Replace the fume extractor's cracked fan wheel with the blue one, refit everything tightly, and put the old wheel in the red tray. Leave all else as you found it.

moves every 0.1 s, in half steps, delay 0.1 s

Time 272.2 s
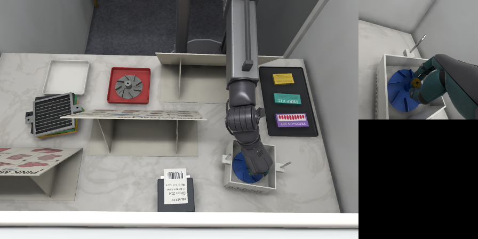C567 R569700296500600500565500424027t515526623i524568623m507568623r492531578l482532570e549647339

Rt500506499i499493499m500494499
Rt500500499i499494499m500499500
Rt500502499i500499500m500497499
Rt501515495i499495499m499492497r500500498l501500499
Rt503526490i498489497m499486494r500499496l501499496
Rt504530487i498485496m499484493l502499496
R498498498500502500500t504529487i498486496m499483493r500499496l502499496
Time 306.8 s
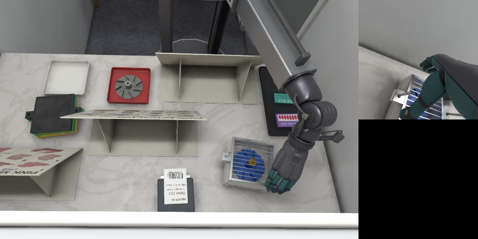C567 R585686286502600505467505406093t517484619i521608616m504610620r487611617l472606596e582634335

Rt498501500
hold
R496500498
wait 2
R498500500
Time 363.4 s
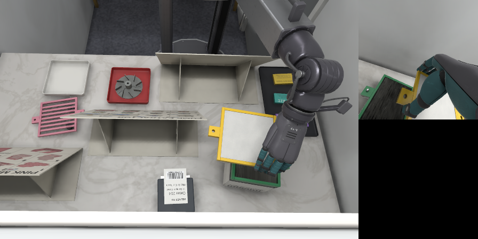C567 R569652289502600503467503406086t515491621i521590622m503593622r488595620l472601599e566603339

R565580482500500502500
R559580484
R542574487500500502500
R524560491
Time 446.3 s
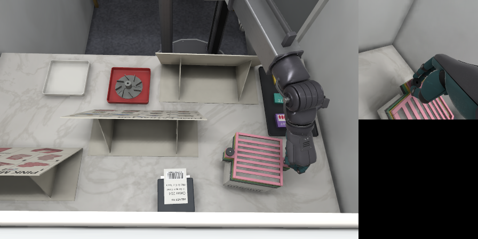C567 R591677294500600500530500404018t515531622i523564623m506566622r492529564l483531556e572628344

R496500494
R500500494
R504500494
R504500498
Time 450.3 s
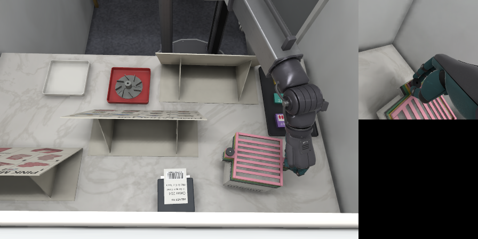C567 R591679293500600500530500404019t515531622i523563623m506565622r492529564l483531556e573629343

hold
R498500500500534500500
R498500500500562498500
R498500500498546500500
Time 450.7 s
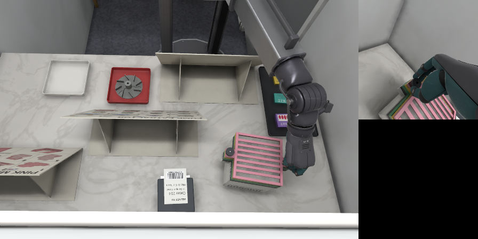C567 R591679293500600500514500401018t514531622i523563623m506566622r492529564l483531556e575629344

hold
hold
Rt504512496m500493498
hold
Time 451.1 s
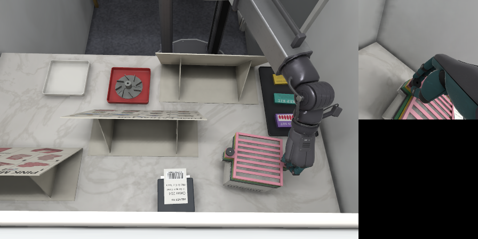C567 R591679293500600500500500400018t514531622i524563623m506566622r492529564l483531556e579630345

Rt503509497i499495499m500495498
Rt500503499i500498499m500498499r500500499
Rt499500500i500501500m500501500r500499500l500500499
Rt499499500r499500500l499500500
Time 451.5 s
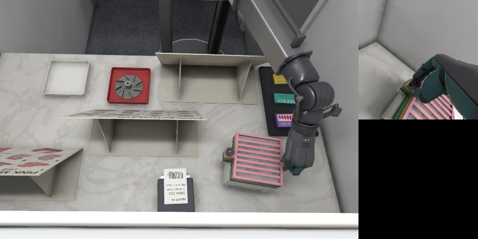C567 R591679293500600500500500400020t515531622i524564623m506566622r493529564l483531556e579630345

Ri500501500m500501500r500501500l500500501
Rt499499500m500501500r500501500l500500501
Rt500497500i500503500m500503500l501500500
Rt500491500i500508500m500507500r500500503l500500502
Rt501491500i500510500m500509500r499501505l501499506
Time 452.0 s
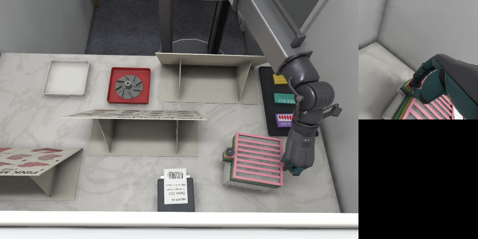C567 R591679293500600500500500400023t514529622i524566623m506568622r493529564l482531557e579630345

Ri500506500m501506500r499501509l500500510
Rm501502500r499501506l500500505
Rm500499500r499502505l500502508
Rm500499500r500501503
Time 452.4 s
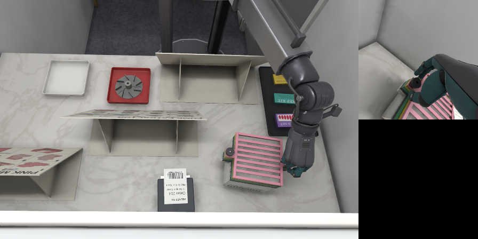C567 R591679293500600500500500400040t515520622i524575623m506576622r492530573l482531564e579630345

Rr500501503l500502506
Ri500501500l500501502
Rr500500501l500501502
Rr500499501
hold
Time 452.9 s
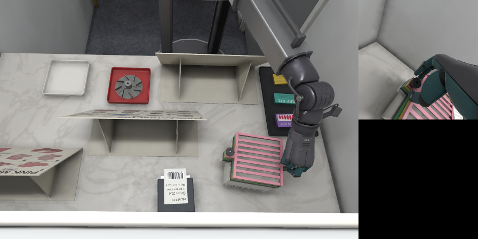C567 R591679293500600500500500400040t515520622i524575623m506575622r492532577l482532569e579630345

hold
hold
R496496492496502500500
R496492486492502500500
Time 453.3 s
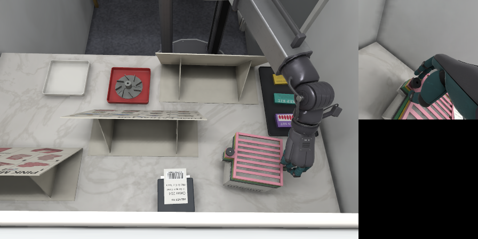C567 R591679293500600500500500400040t515520622i524575623m506575622r492531578l482533570e579630345

R509494480
R519498477
R517500473
R509500470t501504499
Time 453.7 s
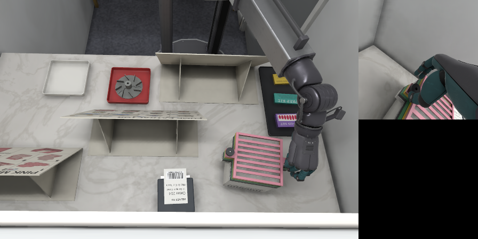C567 R593678289500600496499496400044t514516622i524575623m506575622r492531578l482533570e582630343

R499502470t501507499
R487502474t500509499
R477500479t498510499
R470500487t495508499
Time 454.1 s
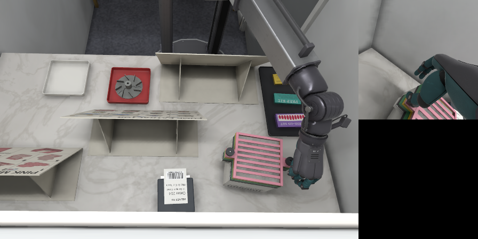C567 R594679284500600496499496400044t519517622i524575623m506575622r492531578l482533570e583630337

R468500499t493504499
R472502507t493499500
R481500515t496497500
R489500522t497495501
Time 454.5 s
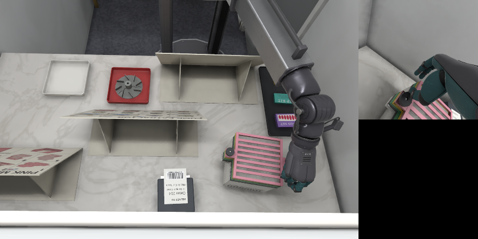C567 R588678283500600496499496400033t515527621i524575623m506575622r492531578l482533570e578630337

R497500524t499494501
R505500522t501491502
R513500518t503490502
R522500513t505490502
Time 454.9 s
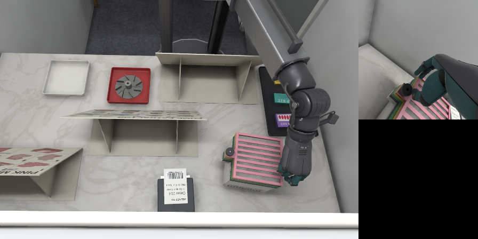C567 R588678287500600496499496400034t510526620i524575623m506575622r492531578l482533570e577630341

R526502503t507493501
R526502493t509497501
R519500483t509502500
R511500474t508505500
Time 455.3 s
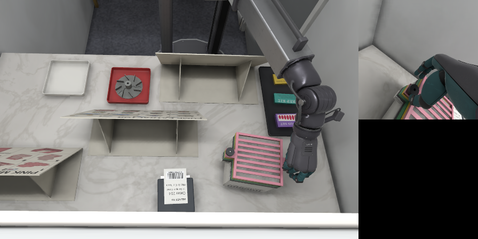C567 R592679289500600496500496400048t512513623i524575623m506575622r492531578l482533570e581630342

R501500472t505508499
R491500474t501509499
R481500479t498509499
R476500489t495505499
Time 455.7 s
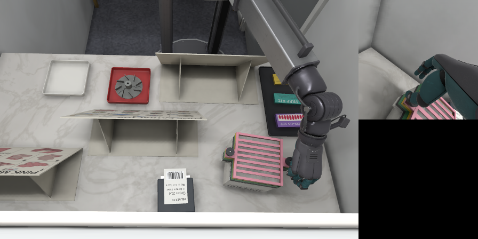C567 R594679284500600496499496400043t521517622i524575623m506575622r492531578l482533570e582630337

R472500497t492504499
R472500505t490500500
R477500515t490496501
R485502524t492493501
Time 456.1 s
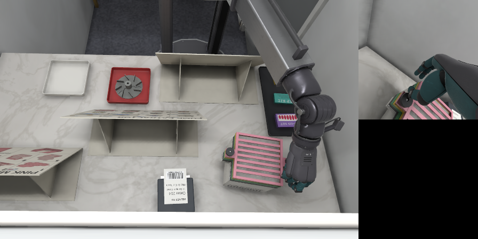C567 R589678283500600496499496400033t519528620i524575623m506575622r492531578l482533570e578630336

R497502526t495491502
R505500522t499491501
R515500517t501493501
R522500511t504495501
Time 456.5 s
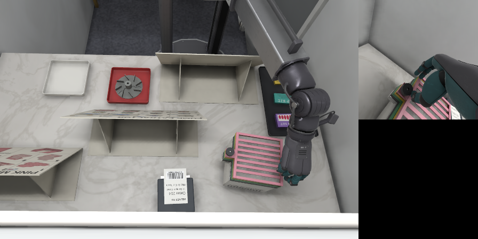C567 R588679287500600496499496400039t509521622i524575623m506575622r492531578l482533570e577630341

R524500503t506497501
R524498493t508500501
R519500483t509503500
R511500476t508507500
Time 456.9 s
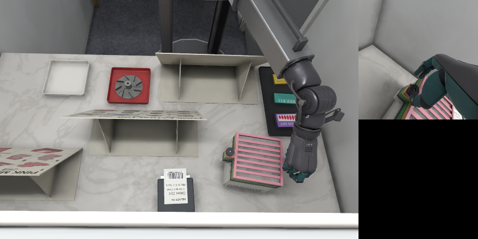C567 R592679289500600496500496400048t510512622i524575623m506575622r492531578l482533570e581630342

R499500472t506509499
R489500472t502511499
R481500479t499512498
R474498487t496510498
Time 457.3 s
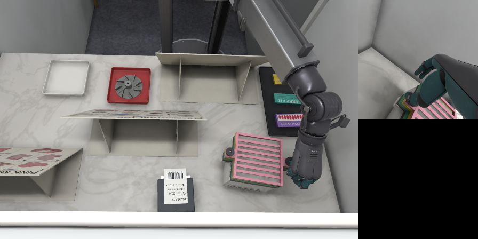C567 R594679284500600496499496400045t521515623i524575623m506575622r492531578l482533570e582630337

R470498495t493506499
R470500505t491501500
R479502515t494498501
R487502522t495495501
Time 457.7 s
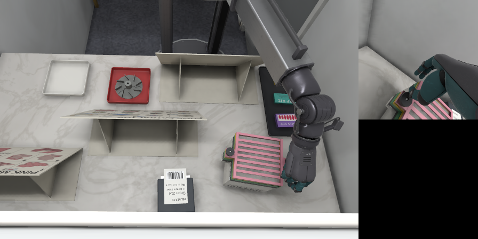C567 R589679283500600496499496400032t517528620i524575623m506575622r492531578l482533570e578630337

R497500522t498493501
R505500522t499490502
R515500519t502488502
R522500513t504488502
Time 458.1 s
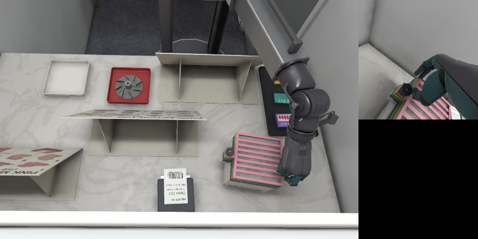C567 R588679287500600496499496400033t510527620i524575623m506575622r492531578l482533570e577630341

R526502501t506491502
R526502491t509496501
R519500483t509501501
R511500476t508505500
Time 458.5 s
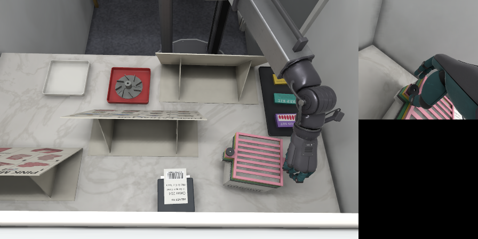C567 R592679289500600496500496400048t511512623i524575623m506575622r492531578l482533570e581630342

R501500472498500498500t505507499
R491500474t502510499
R481498479t498508499
R474498487t495508499
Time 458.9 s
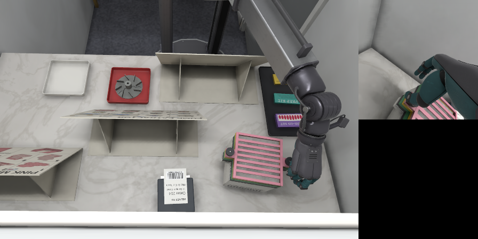C567 R594679284501600496500496400046t522515623i524575623m506575622r492531578l482533570e582630338

R470500497t492506499
R472500507t490502500
R477500515t490497501
R485502522t492493501
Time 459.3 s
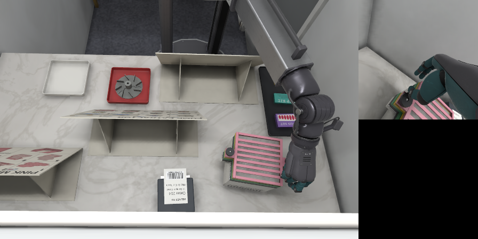C567 R589679283501600495499495400032t519528620i524575623m506575622r492531578l482533570e578630337

R497502524t496492501
R505500524t499491501
R513500518t502493501
R522500511t504494501
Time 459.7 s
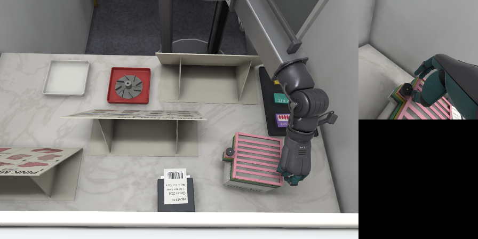C567 R588679288501600495499495400038t509522621i524575623m506575622r492531578l482533570e576630342

R526500501t506496501
R526500493t508499501
R519500483t509503500
R511500474t509506500
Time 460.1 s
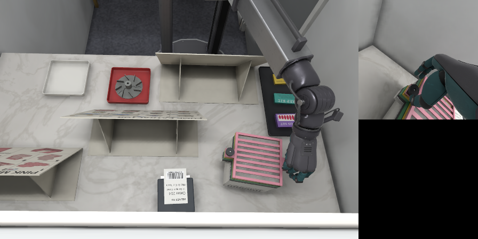C567 R592679289500600496500496400048t510513622i524575623m506575622r492531578l482533570e581631342

R501500472t506509499
R491498474t502510499
R481498477t498511499
R474498485t496507499
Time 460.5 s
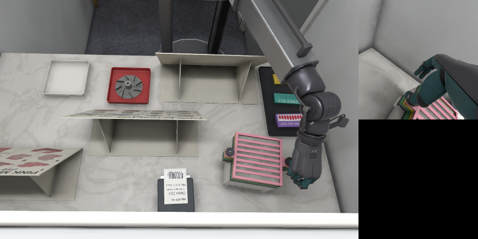C567 R594679284501600496499496400043t521518622i524575623m506575622r492531578l482533570e582630338

R470500497t493504499
R472500505t492500500
R479502515t493496500
R485502522t494493501
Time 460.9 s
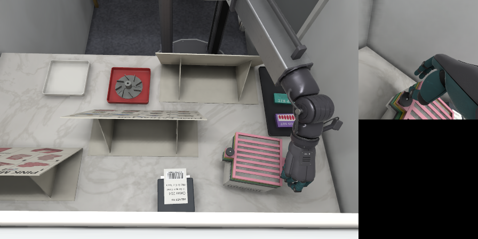C567 R589679283501600496499496400032t518528620i524575623m506575622r492531578l482533570e578630337

R495500524t497492501
R503500522t499490502
R506500514t502490502
Rt504493502
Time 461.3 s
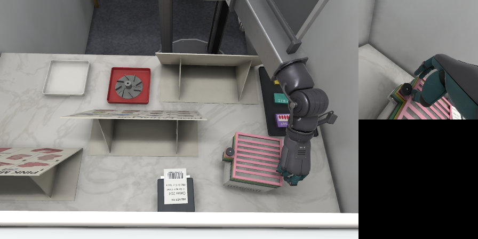C567 R587679288501600495500495400037t510523621i524575623m506575622r492531578l482533570e576631342

Rt505495501
Rt505499501
Rt504501500
Rt504503500
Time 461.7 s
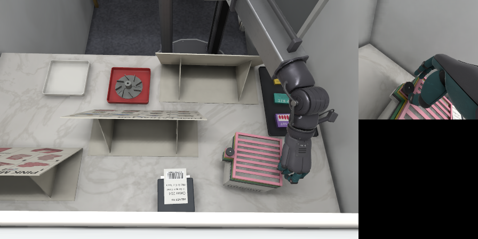C567 R588679288501600495500495400045t513515623i524575623m506575622r492531578l482533570e577631342

hold
Rt504505499
Rt504506499
Rt504507499
R502500500
R510500502t504508499
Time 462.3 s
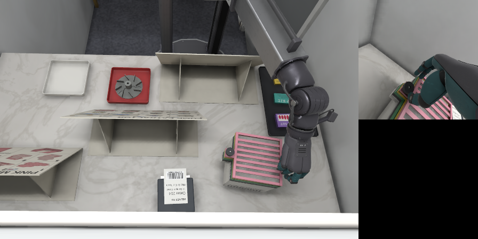C567 R588679288500600496500496400045t514516622i524575623m506575622r492531578l482533570e577631342

R518500505t504508499
R524500499t506508499
R526500491t507509499
R521500481t507511499
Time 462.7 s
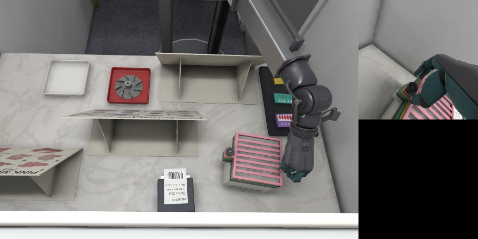C567 R591679289500600496500496400045t512515622i524575623m506575622r492531578l482533570e579631343

R509500474t504512498
R497500472t501511498
R487500474t498508498
R481500481t497503500
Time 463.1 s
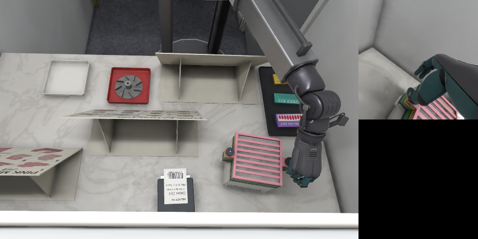C567 R594679285500600496500496400035t521525621i524575623m506575622r492531578l482533570e582631339

R476500489500500500500t496498500
R476498499t496494501
R476498507t496491501
R481500515t497491502
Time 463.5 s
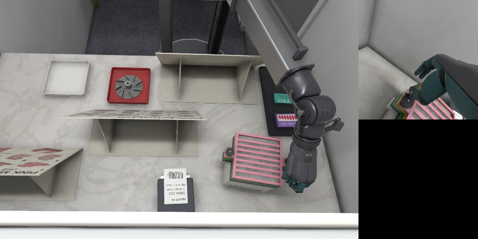C567 R590679282500600496499496400033t517528620i524575623m506575622r492531578l482533570e579631336

R487502522t498489502
R497502524t498487502
R505502524t500486502
R515502521t502487502
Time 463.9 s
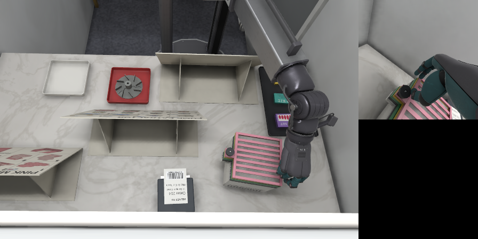C567 R587679286500600496500496400035t512525621i524575623m506575622r492531578l482533570e576630340

R524502513t505491501
R524500503t505497501
R520500493t504501500
R515500482t501506499
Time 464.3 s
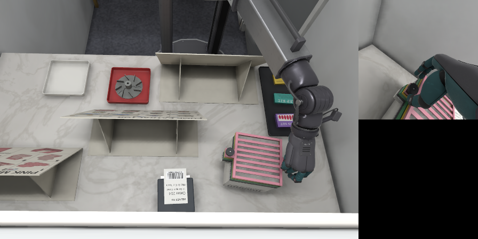C567 R592679289500600496500496400049t515512623i524575623m506575622r492531578l482533570e580631343

R509500478t500508499
R499500476t498510499
R489498476t497511499
R479498479t496512498
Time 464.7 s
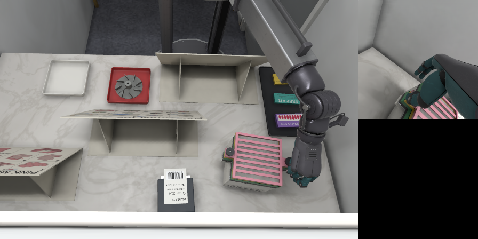C567 R594680285500600496499496400048t518512623i524575623m506575622r492531578l482533570e582631339

R472500485t493511498
R468500495t491506498
R472502507t491500500
R479500517t496498500
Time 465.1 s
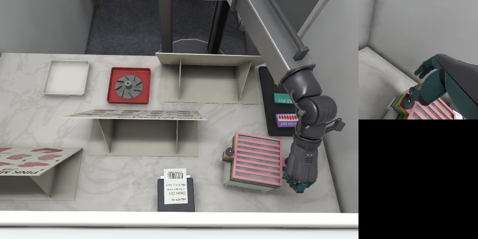C567 R590679282500600496499496400034t515527620i524575623m506575622r492531578l482533570e579631336

R487500522t498496501
R495500522t502494501
R505500522t504493502
R515500519t505493502
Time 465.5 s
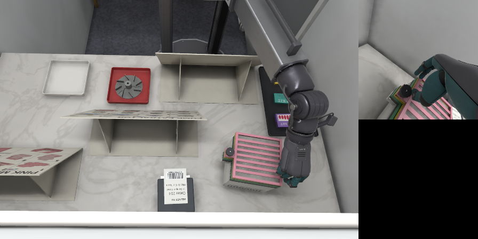C567 R587680286500600496500496400035t510525621i524575623m506575622r492531578l482533570e576631340

R522500511t506494501
R526500501t508496501
R526500493t509500500
R521500483t509504500
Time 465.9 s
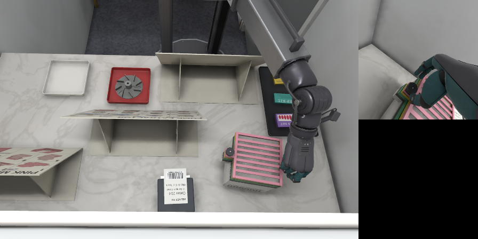C567 R591680289500600496500496400046t510514622i524575623m506575622r492531578l482533570e579631343

R511500474t507507500
R499500472t503507499
R489498476t500507499
R481498481t497505499
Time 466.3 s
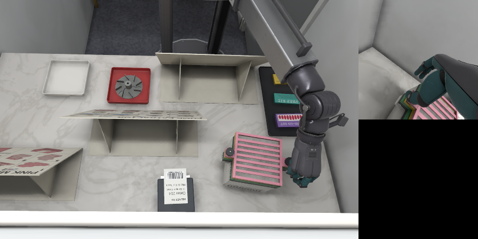C567 R594680285500600496500496400042t521518622i524575623m506575622r492531578l482533570e582631339

R474500487t495504500
R472502497t493501500
R474502509t491497501
R481500517t492494501
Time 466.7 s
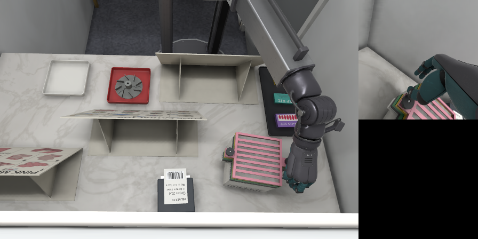C567 R590679282500600496499496400034t520527621i524575623m506575622r492531578l482533570e579631336

R487502524t494491502
R497502526t497490501
R505502524t500489501
R515500519t502492501
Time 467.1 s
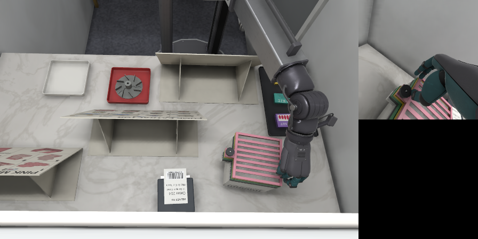C567 R587680286500600496500496400038t510523622i524575623m506575622r492531578l482533570e576631340

R520500515t504495501
R513500518504500500500t505499501
R505502524508496500500t505502500
R499502516508470500500t503504499
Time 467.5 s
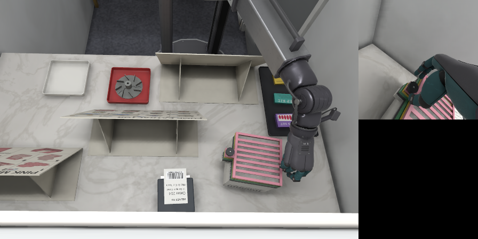C567 R591680291500600497500497400046t513515623i524575623m506575622r492531578l482533570e579631344

R498500506504442500500t501504499
R496498500500428500500
R496498498500432498500t500502500
R498500498500458498500
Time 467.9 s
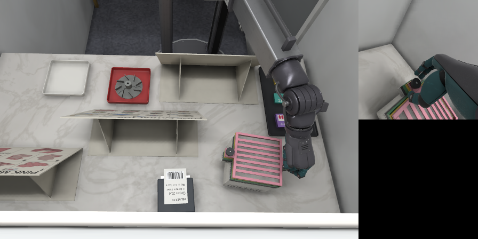C567 R591680293500600500528500404042t515518622i524575623m506575622r492531578l482533570e571630342

R496500498500484498500
hold
hold
Rt500501500m500499500
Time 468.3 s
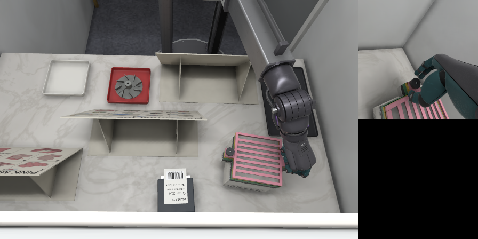C567 R591680293500600500552499414040t515520622i524575623m506575622r492531578l482533570e567630339

Rt500504500i500496500m500496500
hold
Rt500504500m500496500
Rt500504500i500497500m500496500
Rt500504500i500497500m500496500
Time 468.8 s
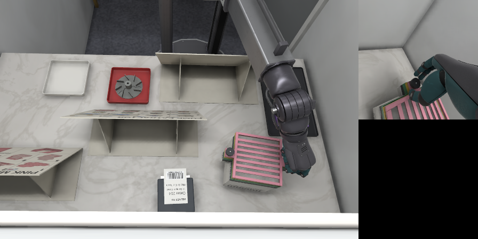C567 R591680293501600500552499414033t515523622i524572623m506571622r492531578l482533570e567630339

Rt500504500i500497500m500496500
Rt499504500i500497500m500496500
Rt499504500i500497500m500496500
Rt500504500i500497500m500496500
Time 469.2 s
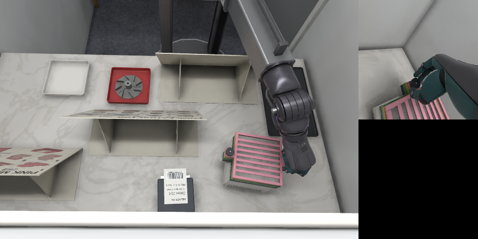C567 R591680293501600500552499414025t515528622i524568623m506567622r492531578l482533570e567630339

Rt500499500i500497500m500496500
Ri500497500m500501500
Ri500496500
Ri500496500
Rt501509498i499498499m500495499r500500499l501500500
